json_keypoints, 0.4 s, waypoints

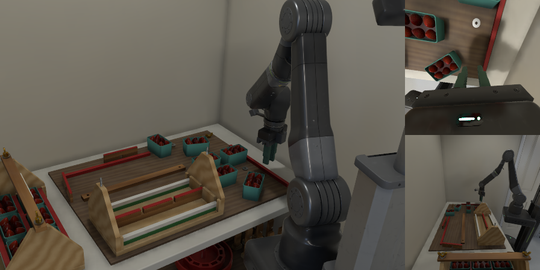R 476 -80 104, -1 1 -100, 52 -85 -1, 24. Base. Camera -676 552 834, 85 -29 -45, -29 -95 5
{"arm": {"points": [477.2, -80.6, 223.9, 464.9, -61.2, 104.1, 487.9, -98.5, 103.8]}, "base": [0.0, 0.0, 0.000]}

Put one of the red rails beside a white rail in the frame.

{"arm": {"points": [500.1, -124.1, 180.9, 493.0, -102.7, 61.1, 506.0, -144.5, 60.8]}}
